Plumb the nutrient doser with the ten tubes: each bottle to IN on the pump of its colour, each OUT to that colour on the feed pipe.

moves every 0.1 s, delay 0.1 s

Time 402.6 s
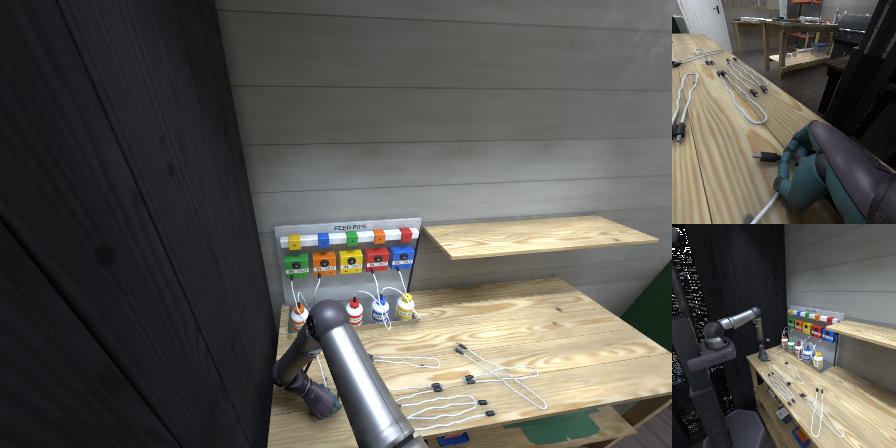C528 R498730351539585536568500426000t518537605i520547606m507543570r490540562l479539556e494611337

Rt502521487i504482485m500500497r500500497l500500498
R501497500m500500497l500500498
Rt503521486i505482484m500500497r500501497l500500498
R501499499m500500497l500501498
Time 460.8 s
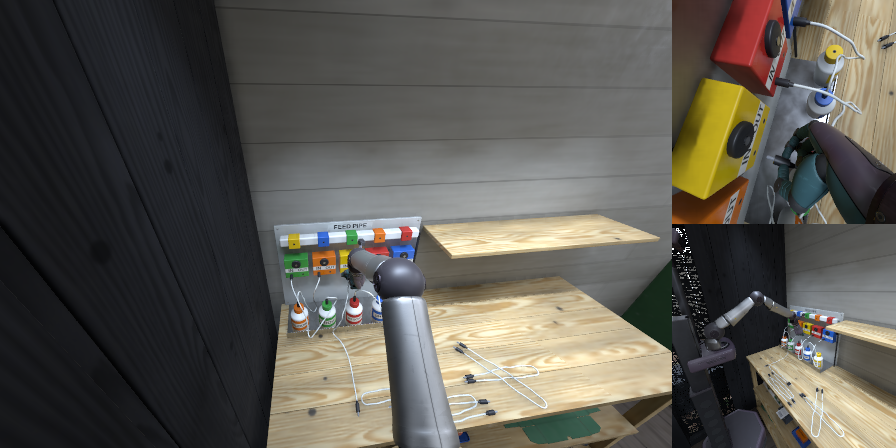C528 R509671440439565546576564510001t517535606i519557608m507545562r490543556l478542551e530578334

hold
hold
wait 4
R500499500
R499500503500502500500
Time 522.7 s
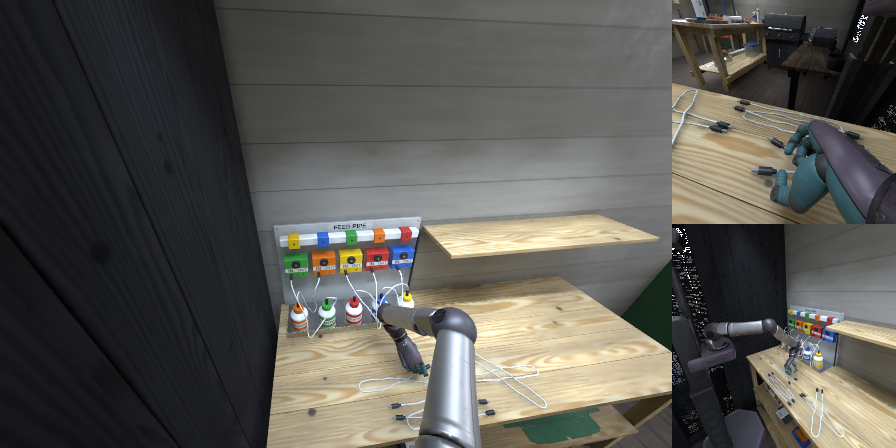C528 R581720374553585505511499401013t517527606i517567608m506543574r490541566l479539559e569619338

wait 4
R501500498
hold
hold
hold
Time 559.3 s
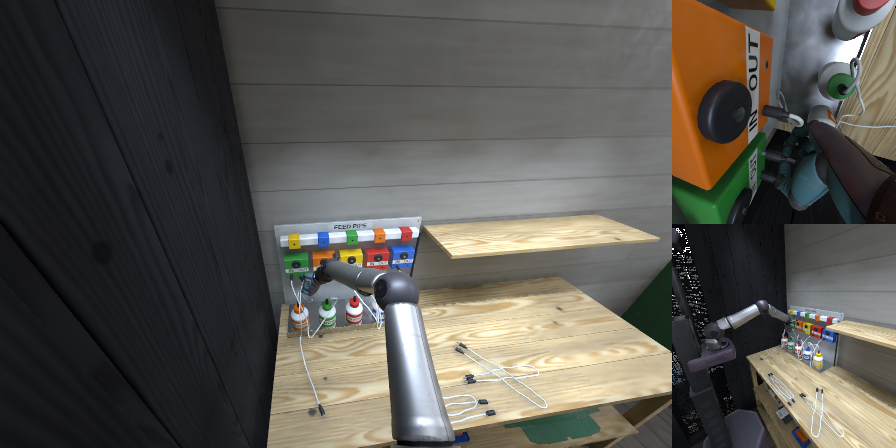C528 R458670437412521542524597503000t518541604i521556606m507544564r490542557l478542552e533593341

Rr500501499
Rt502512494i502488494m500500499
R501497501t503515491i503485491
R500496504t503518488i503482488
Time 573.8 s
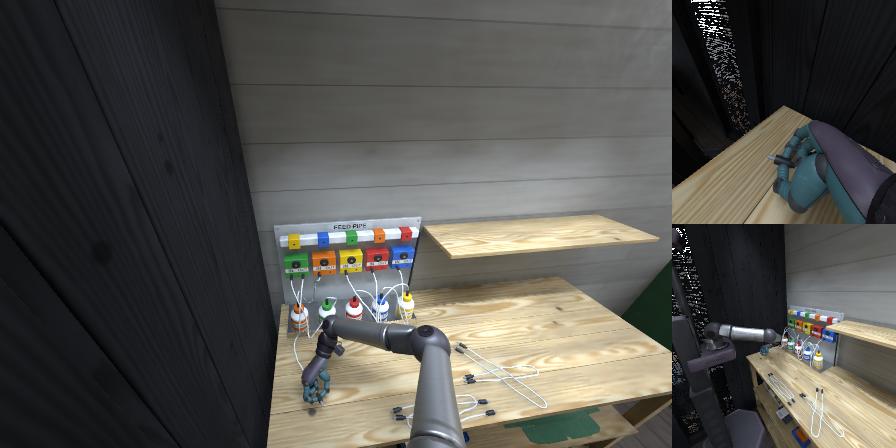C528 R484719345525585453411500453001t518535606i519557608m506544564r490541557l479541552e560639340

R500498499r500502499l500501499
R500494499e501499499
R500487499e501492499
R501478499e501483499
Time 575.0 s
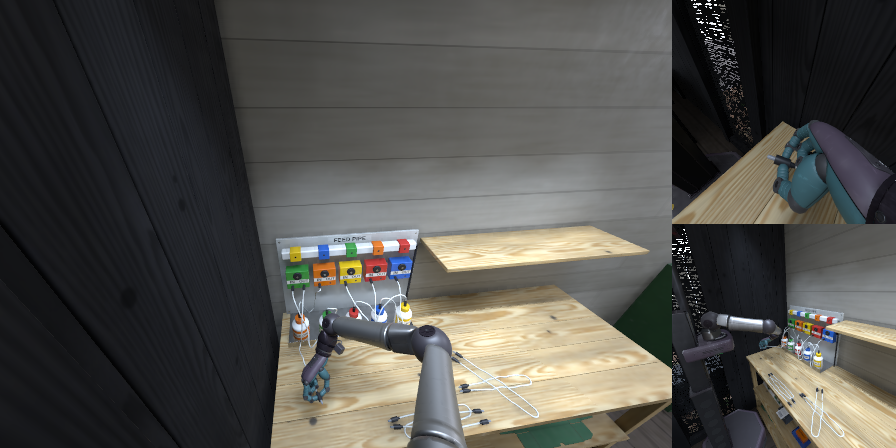C528 R484717345525585453411500454001t518535606i519557608m506545563r490543556l478542551e561640340

hold
hold
hold
hold
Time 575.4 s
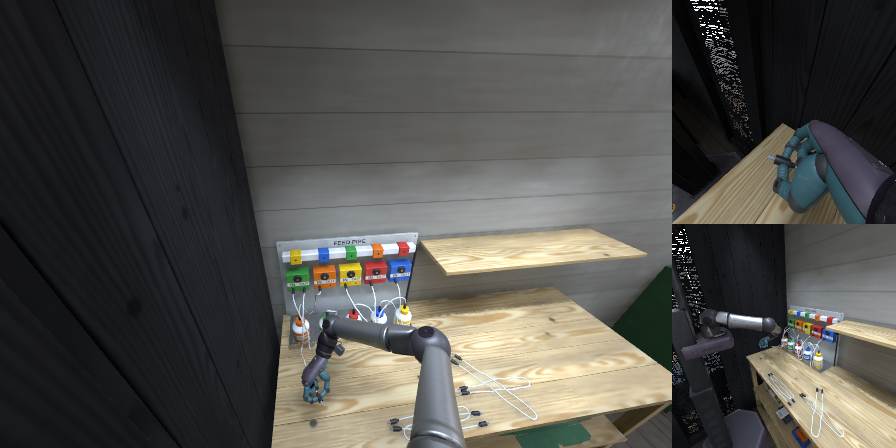C528 R484719345525585453411500454001t518535606i519557608m506545563r490543556l478542551e561640340

R501496500
R505485507500503498500
R509474514500506495500
R511471518500511491500
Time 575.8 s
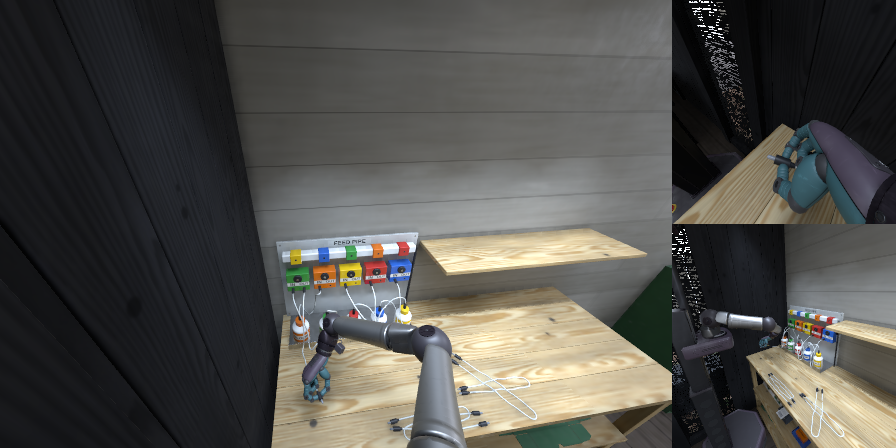C528 R485716346525584452411501455001t518535606i519557608m506545563r490543556l478542551e561639340

R510475517499515488500
R509479516499518486500
R508481516498520486500e506480499
R509482516499521486500e505481500
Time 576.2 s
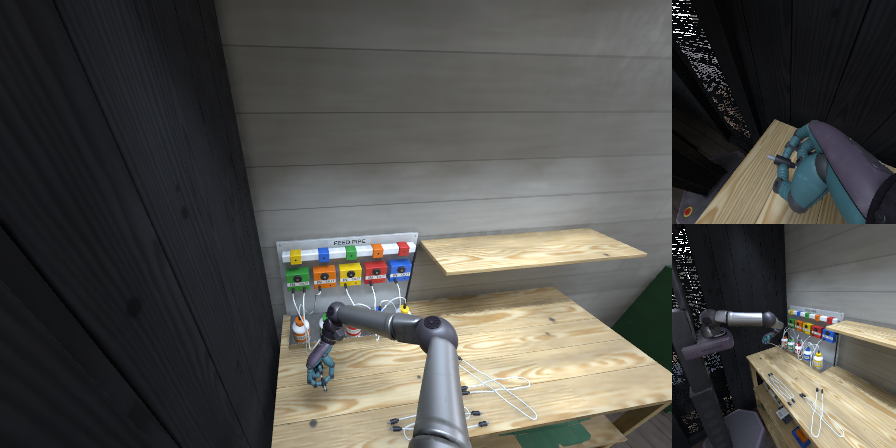C528 R488708352528580447405513471001t518535606i519557608m506545563r490543556l478542551e563630340

R509483516499521487500e507480498
R509483516499520487500e506480499
R509482516498521487500
R509483517498521488500
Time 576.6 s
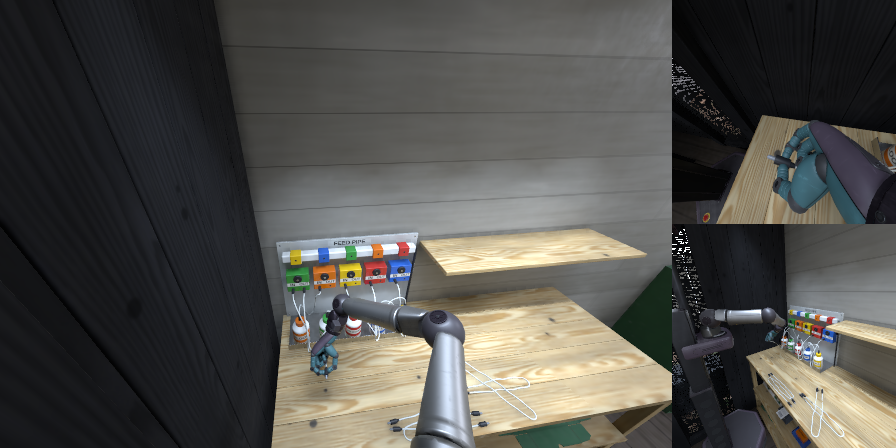C528 R491703357526575439404528494001t518535606i519557608m506545563r490543556l478542551e565624340

R510483517498522488500
R510483517498521489500
R510483517498522489500
R509483517498522489500
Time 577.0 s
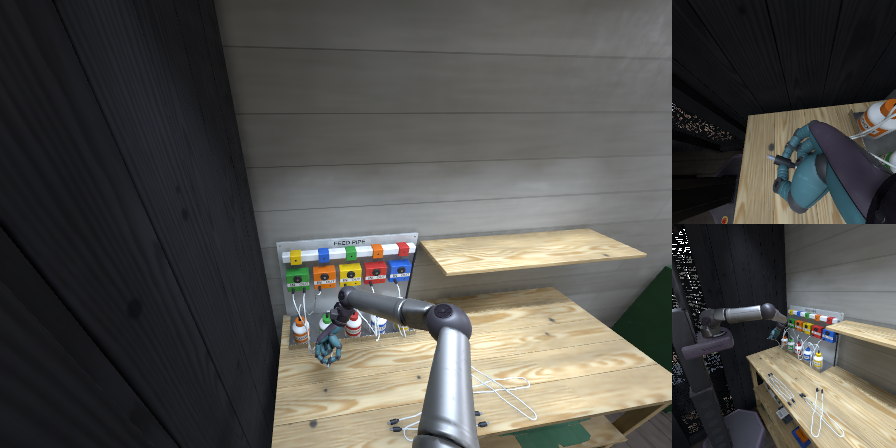C528 R494697363520570432410541516001t518535606i519557608m506545563r490543556l478542551e567617339

R510483517498522490500
R510483517498522490500e504482495
R510483517498523491500e505484495
R510484517498523491500
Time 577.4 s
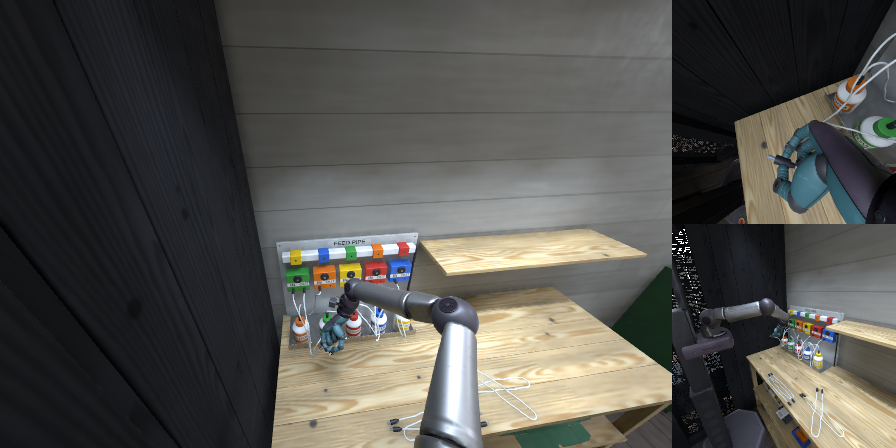C528 R496691369510566426423552537001t518535606i519557608m506545563r490543556l478542551e568610338

R510484517498523492500
R510484517498523492500
R510484517498523493500
R510484517498524493500
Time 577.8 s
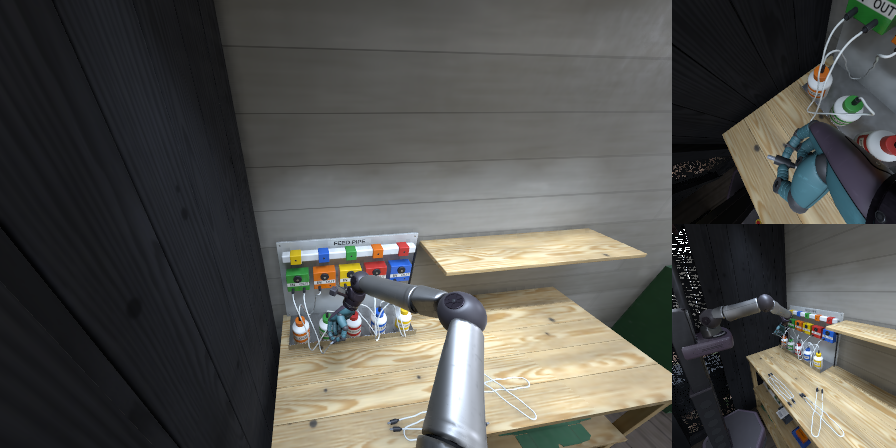C528 R499686375495564423441560554001t518535606i519557608m506545563r490543556l478542551e569604336

R510484517498524494500
R511484517498524494500
R510484517498524495500e503486493
R510484517497524496500
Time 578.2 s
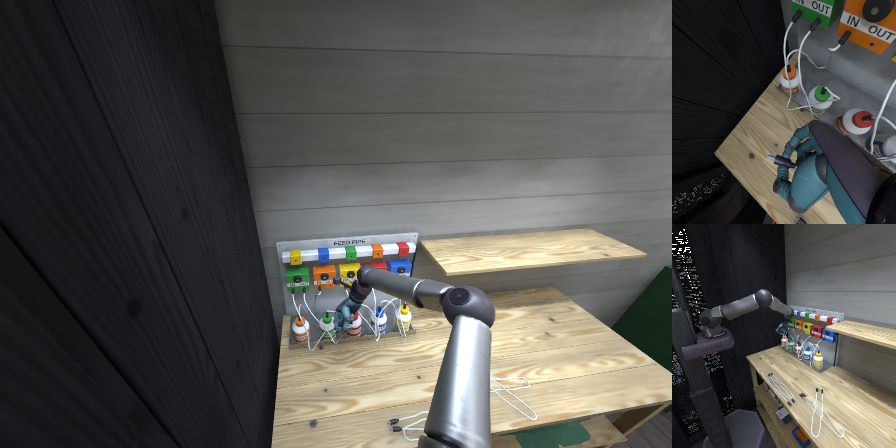C528 R501681381479563426462565566001t518535606i519557608m506545563r490543556l478542551e570597333

R510484517497524496500
R510484517497524496500
R510484517498524497500
R510485516498524497500
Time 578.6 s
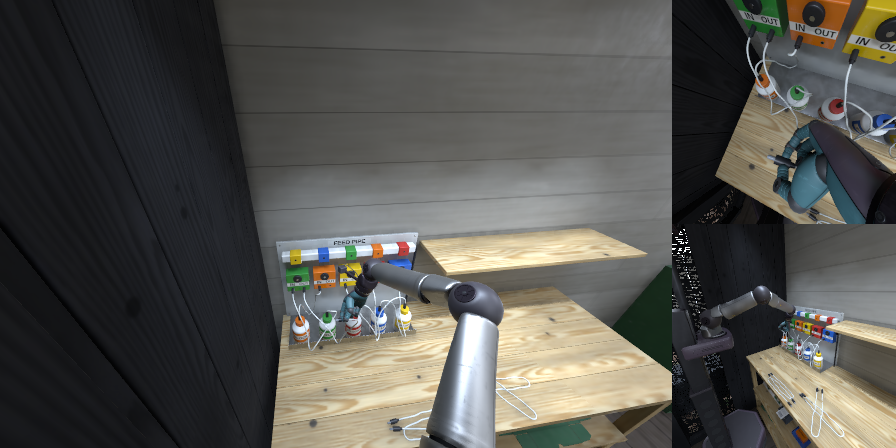C528 R504675387461562432485569571001t518535606i519557608m506545563r490543556l478542551e571592331

R509485517498524498500
R509485516498524498500
R509485517498525499500e500488494
R509486516498525499500e500489495
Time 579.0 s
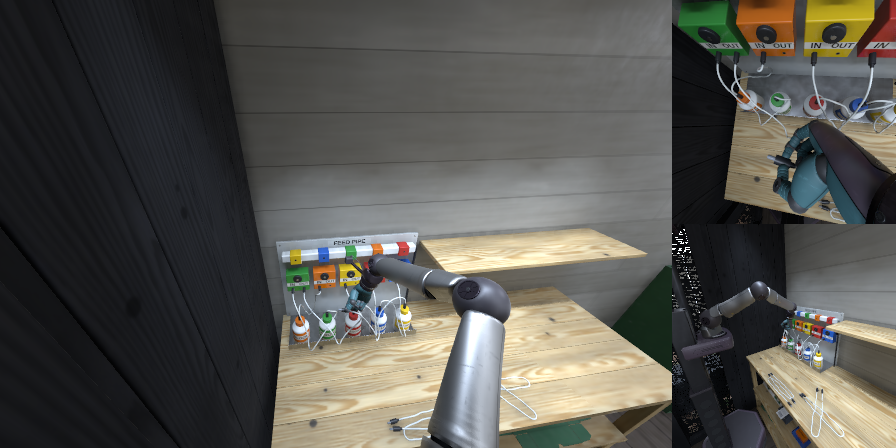C528 R506670394445562443507571570001t518535606i519557608m506545563r490543556l478542551e571586328

R509486517497525500500
R508486517497524500500
R508486517498524501500
R507486517498524501500
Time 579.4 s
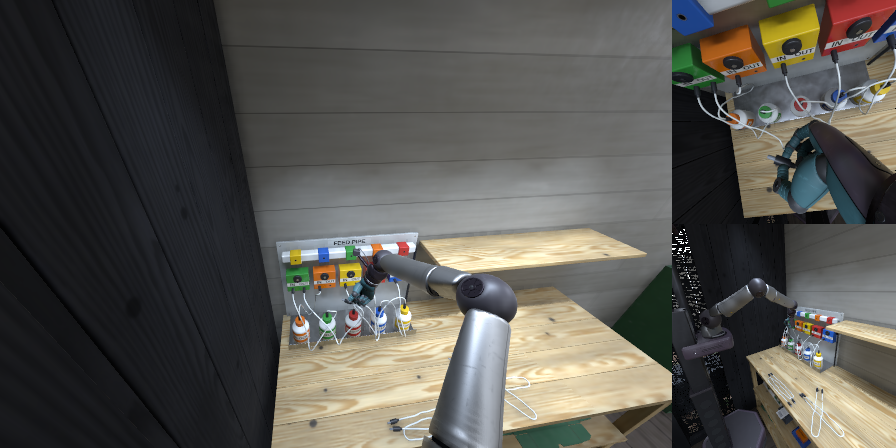C528 R509666401431560459526573563001t518535606i519557608m506545563r490543556l478542551e570582326

R507487516498525502500
R507487517498525502500
R507488517498525503500
R506488517498524503500
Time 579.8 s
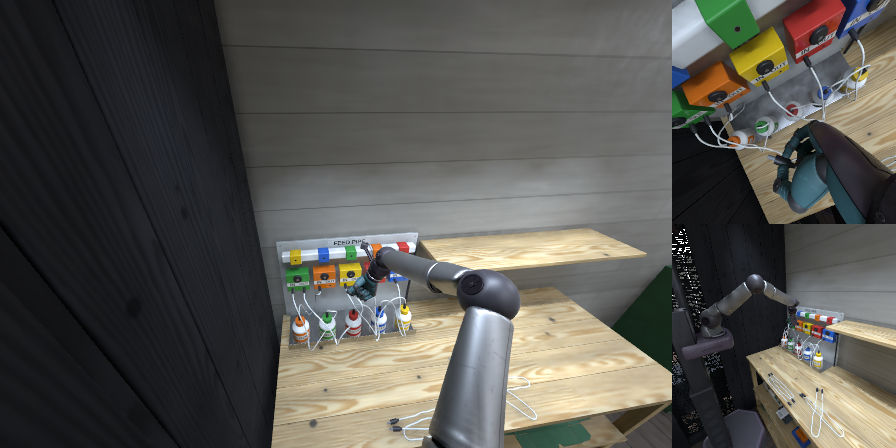C528 R511662407421558479542575551001t518535606i519557608m506545563r490543556l478542551e569578324

R506488517498524504500
R505488517498524504500e495494498
R505488518498524505500e495494499
R504489518499524506500e494495500
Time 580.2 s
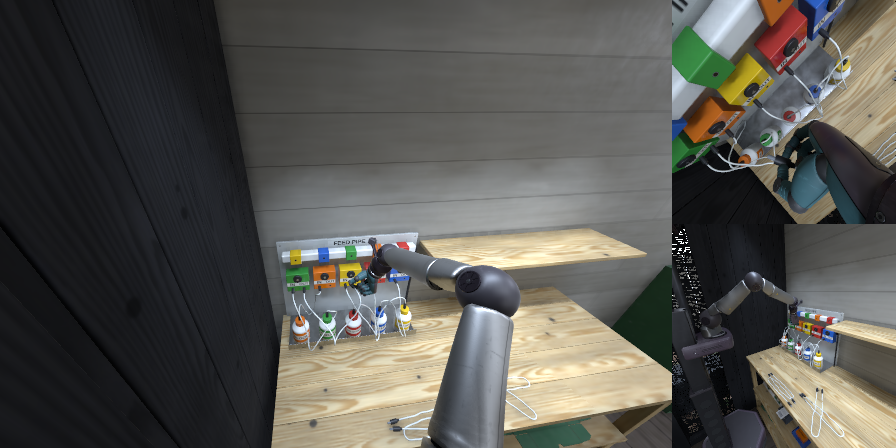C528 R512658415416554501551578536001t518535606i519557608m506545563r490543556l478542551e567574323

R504490517499523506500
R503493512499516504500
hold
hold
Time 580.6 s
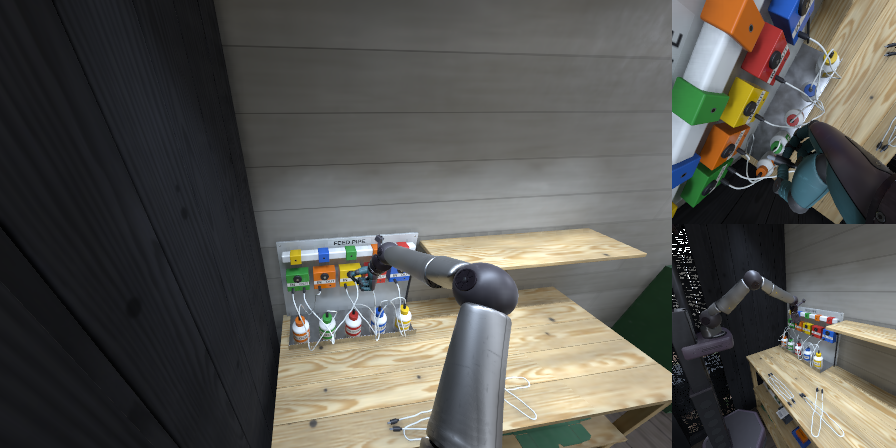C528 R514655421415549520553582523001t518535606i519557608m506545563r490543556l478542551e565572323

R500499499500501500500
hold
hold
hold
hold
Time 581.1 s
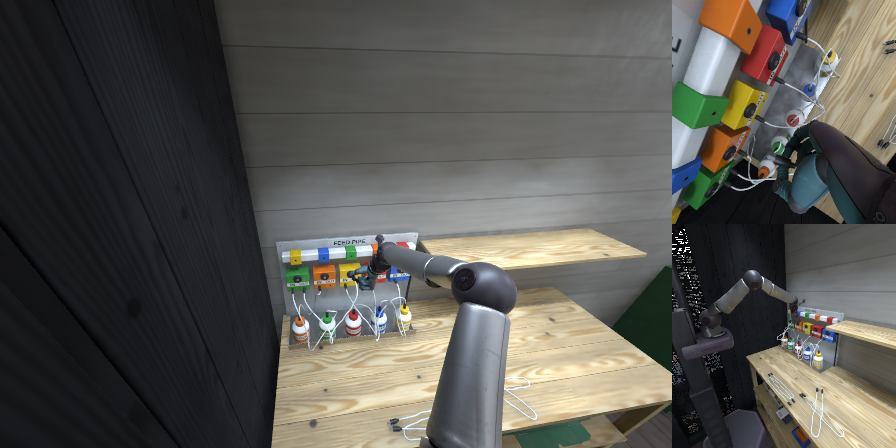C528 R514655421416549521553582522001t518535606i519557608m506545563r490543556l478542551e564572323

hold
R501496505500507502500
R502494512499515505500
R502492519499521507500
R502491525499522507500
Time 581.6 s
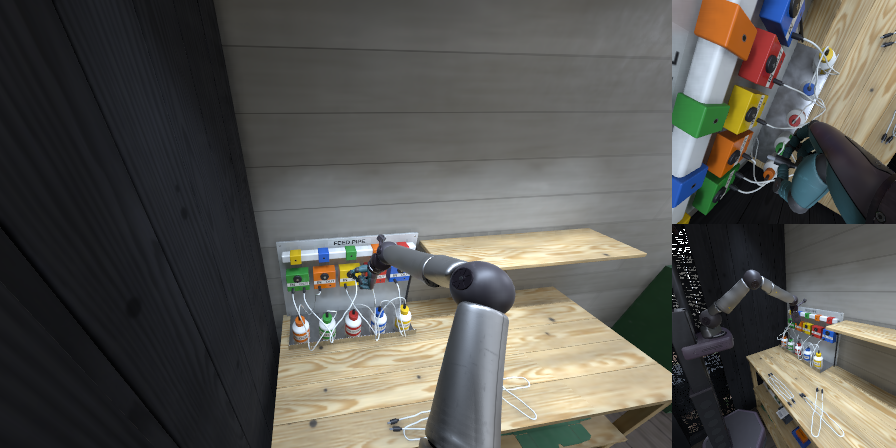C528 R514654424416547529552584516001t518535606i519557608m506545563r490543556l478542551e563572323

R501490538499516505500
R499490549
R499493541
hold
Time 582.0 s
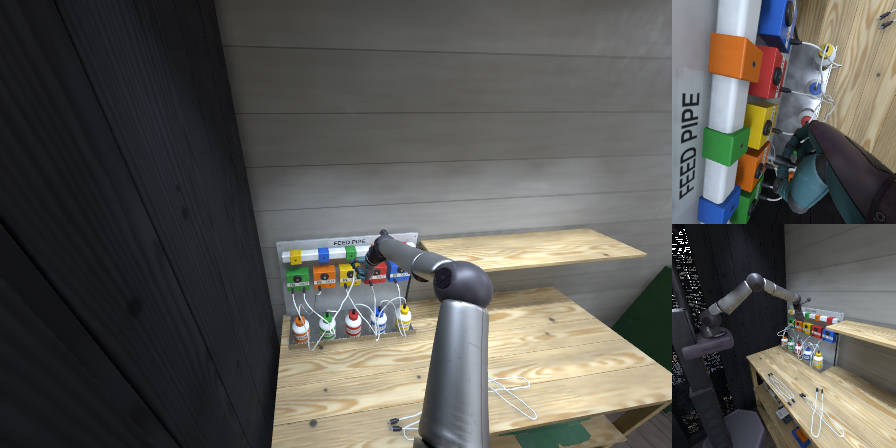C528 R514651438420543542550587507001t518535606i519557608m506545563r490543556l478542551e558575328

hold
hold
hold
hold
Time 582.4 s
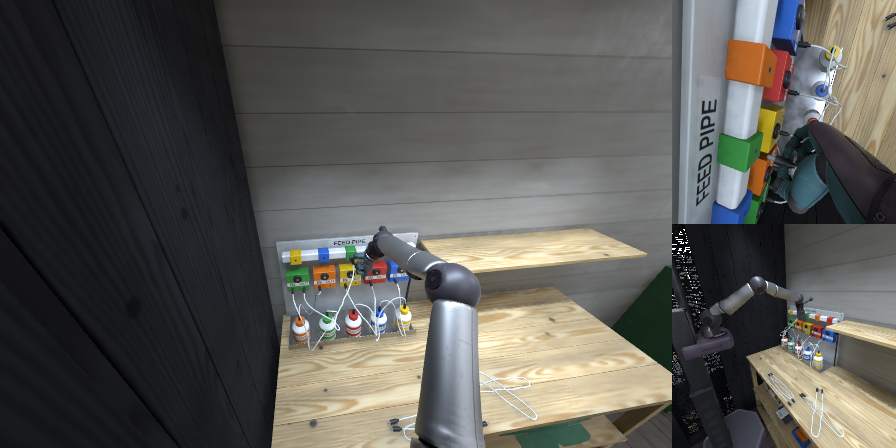C528 R514650441420543543550587507001t518535606i519557608m506545563r490543556l478542551e556579331

hold
hold
hold
hold
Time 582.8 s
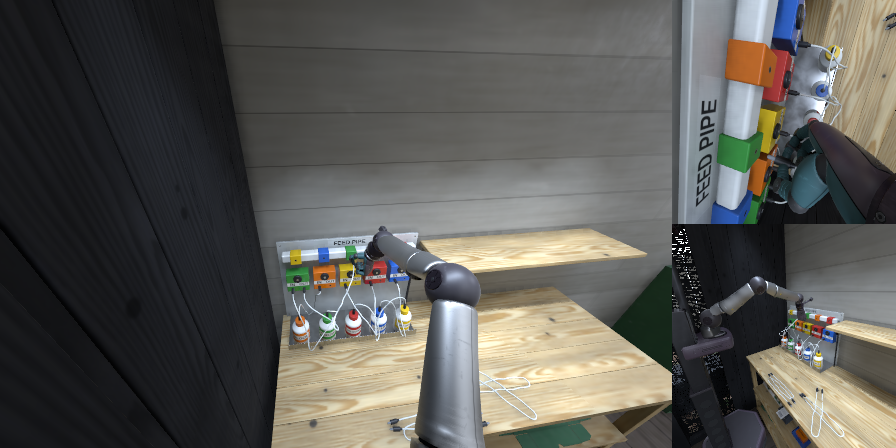C528 R514650441420543543550587507001t518535606i519557608m506545563r490543556l478542551e556579331

hold
R500499499
hold
hold
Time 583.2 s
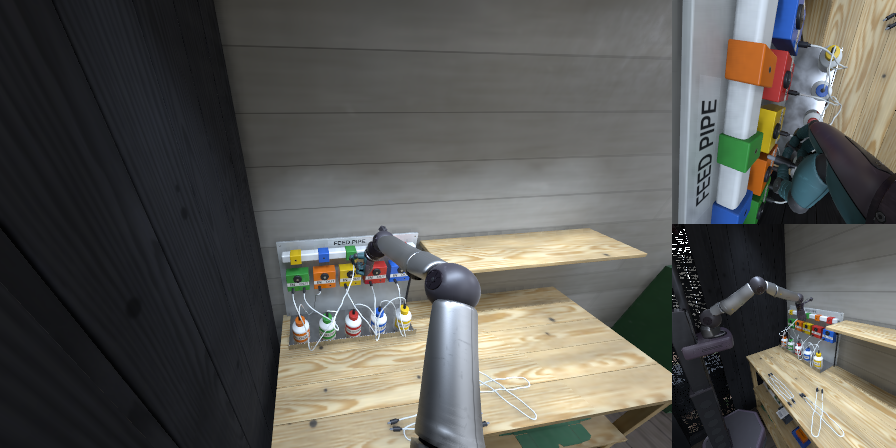C528 R514650441420543543550587507001t518535606i519557608m506545563r490543556l478542551e556579331

R500499499
R499500503498498500500
R499500507496496500500
R498501511494495499500
R498501511493495499500
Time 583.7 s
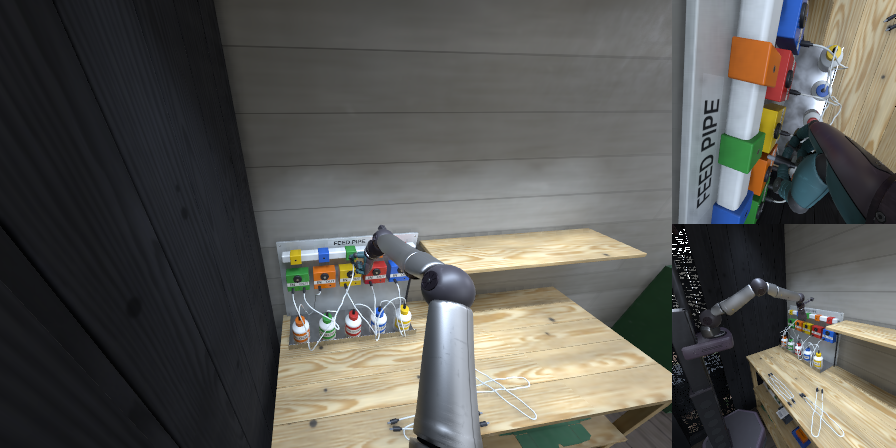C528 R514650443419544540550587505001t518535606i519557608m506545563r490543556l478542551e555581333

R498501509
R499500506
R499499504
R500498504
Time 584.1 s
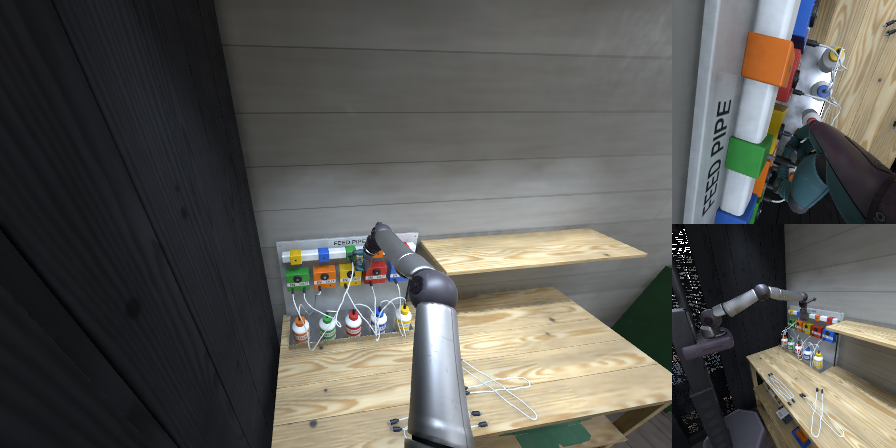C528 R513651446418546534550586502001t518535606i519557608m506545563r490543556l478542551e551589337

R500498503499501500500
R500498503497502500500
R500498504496502499500
R500498505495503499500
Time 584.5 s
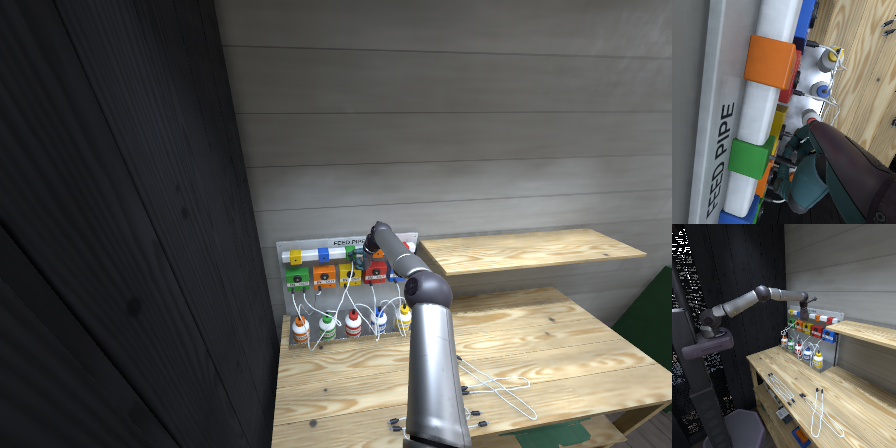C528 R513651447419547534550586500001t517535606i519557608m506545563r490543556l478542551e549591339

R499498505
R499498505497502500500
hold
hold
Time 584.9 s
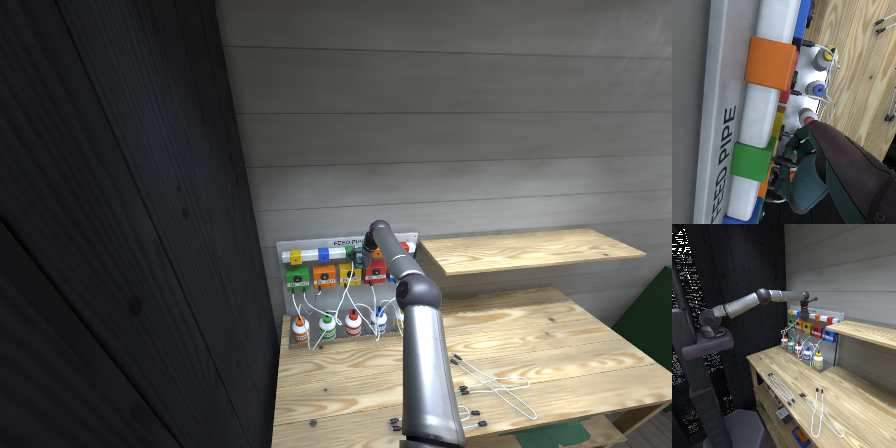C528 R513651449420549534551586495001t516535606i519557608m506545563r490543556l478542551e545596342

hold
hold
R499499503502499500500t506523485i505477483
R499499503504498500500t506526482i506475480
Rt506526481i506474479
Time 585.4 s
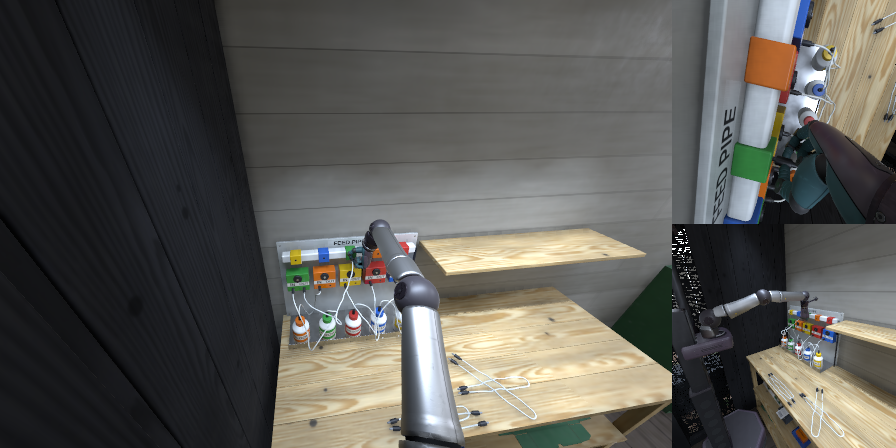C528 R513651449420550534551586494001t516535605i519557608m506545563r490543556l478542551e544597342

R500499503503498501500
R500500500507496501500t507526481
R501501497510494502500t505520487i505479486
R501501496509495501500t502507496i502492496
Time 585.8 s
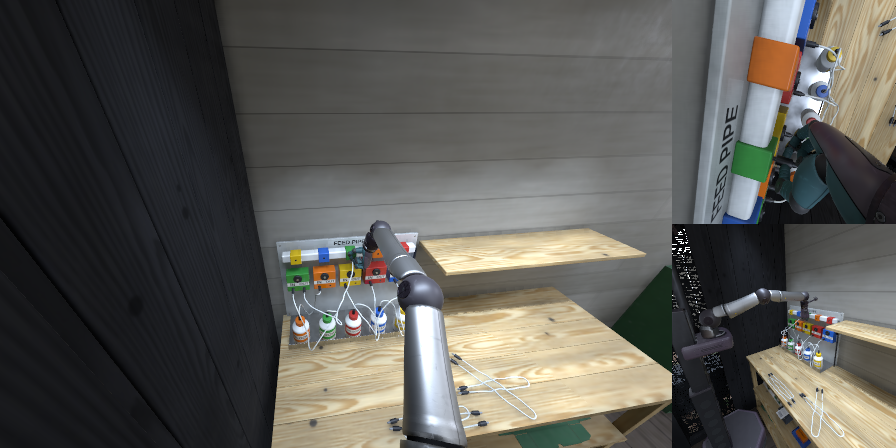C528 R513651449419548534550586500000t516536605i518557607m506545563r490543556l478542551e547595341

Rt499499500i500501500
Rt499497500i500503500
R500499498501499500500t499497500i499503500
hold
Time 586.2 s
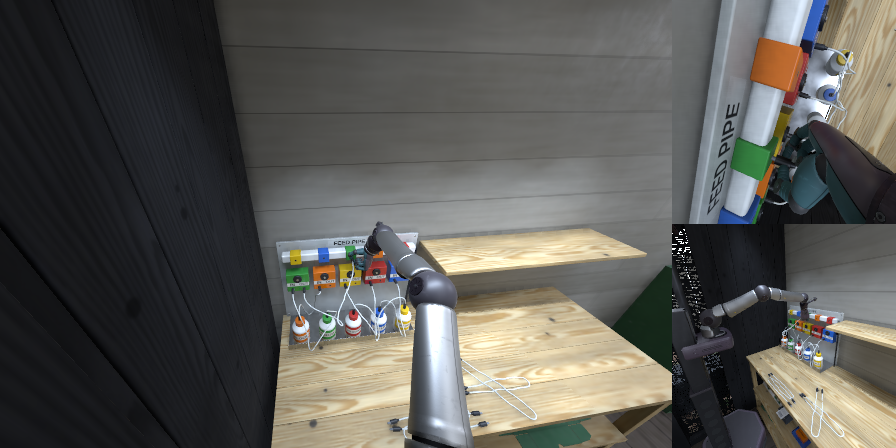C528 R513651448417544534549587508003t516534606i519559608m506545563r490543556l478542551e551590338

R500499497
R500498491500502501500e508493495
R499498486500504501500
R498498486i500501500m500500502r500499501l500499501
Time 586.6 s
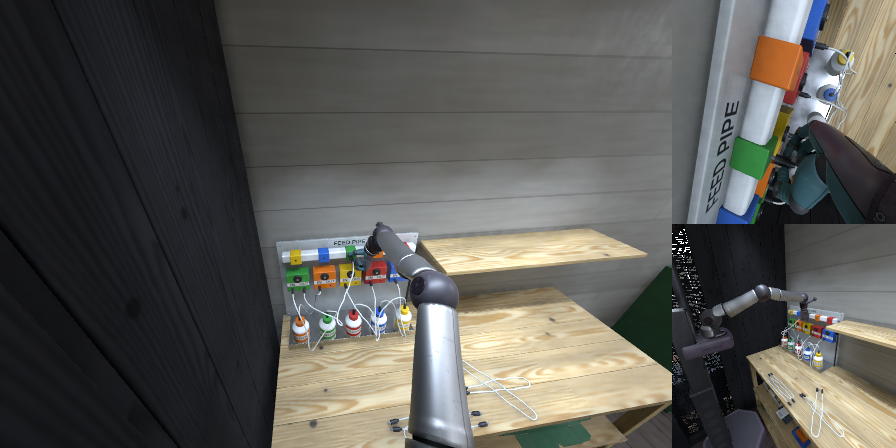C528 R513651447417544534549587509006t516532606i518561608m506545563r490543556l478542551e552589337

R498499491500502501500m500499504r500499502
hold
Rt501500500m500499505r500499502l501498503
Rm500500506r500499506l501499505
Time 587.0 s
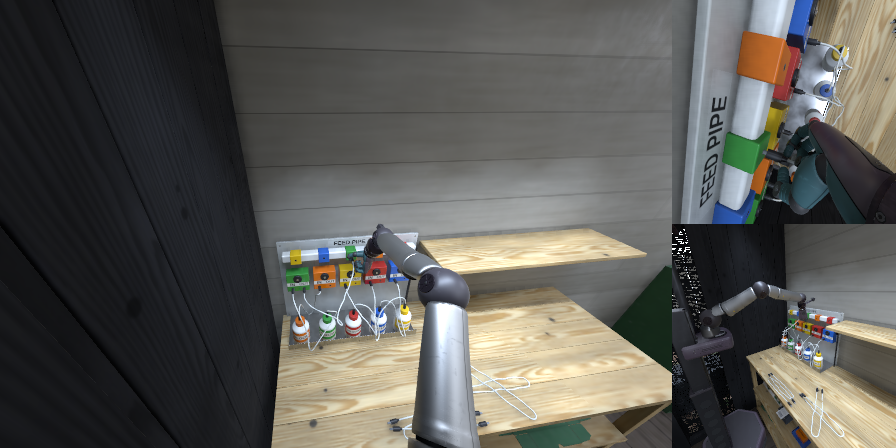C528 R513651444417543537549587507006t516532606i518562608m506544566r490542557l478541552e554586335

Rt501504501i500495500m500500507r500499508l501499508
hold
Rt501504500i501495500
Ri500500499l500500501
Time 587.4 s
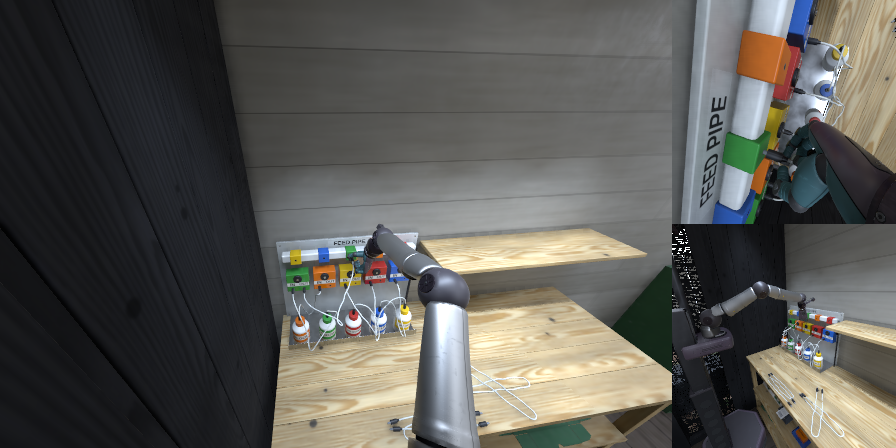C528 R513651444417543537548587507002t517534607i518559608m506543573r490540565l479539559e554586335

Rt500502500
Rt500497500i500499499
Rt501504497i502491497m500500499r500500499l500500499
Rt502514490i504483490m500500497r500500497l501500497
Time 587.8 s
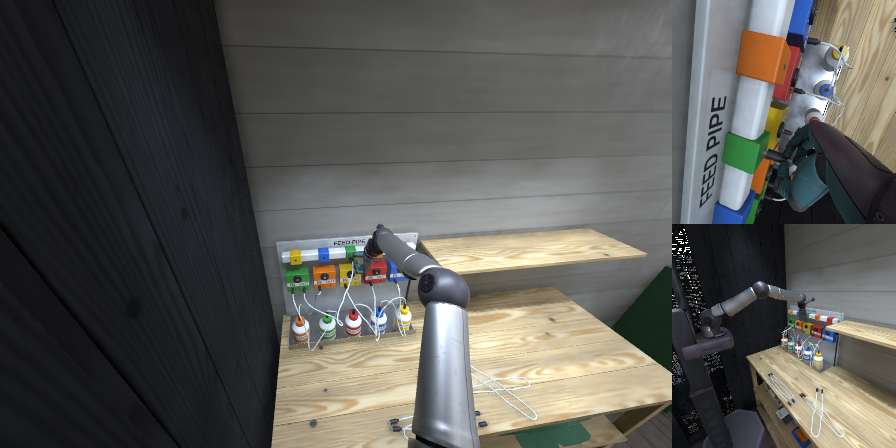C528 R513651444417543537548587507001t517536606i518559608m506544574r490541566l478539560e554586335

Rt504524483i506476482m500500497
Rt503524483i505477482m500500497r500500497
Rt503521486i505480485m500500497r500500497l501500497
Rt503523485i505478484m500500497
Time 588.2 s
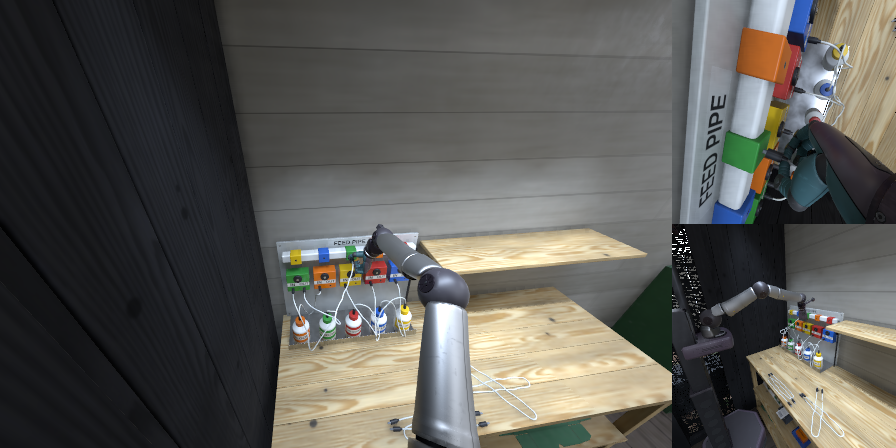C528 R513651444417543536548587507000t518539603i519554606m506544570r490540563l479539557e555586335

Rt503523483i505477482m500500497r500500497
Rt504524483i506476482m500500497r500500497l500500498
Ri506476481m500500497l500500498
Rm500500497r500501497l500500498
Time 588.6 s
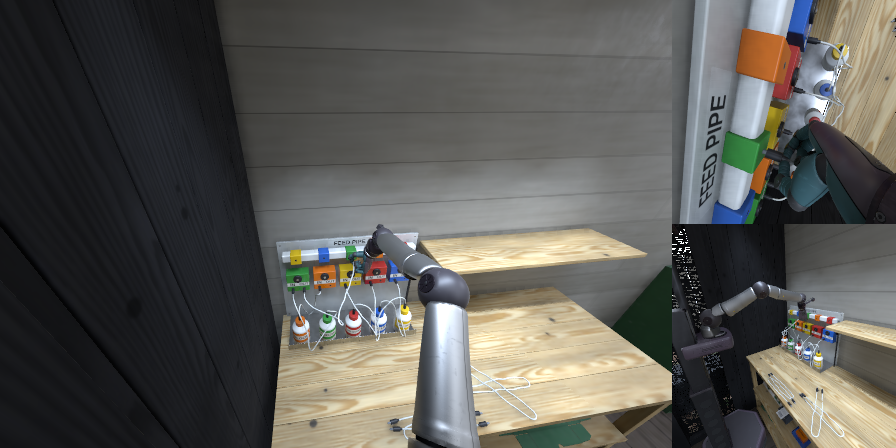C528 R513651444417543536548587507000t519540604i519554606m506544566r490540559l479539554e555586335

Ri506475481m500500497l500501498
Rm500501498
Rr499501499
Rt504525481i507474479m500501499l500501499
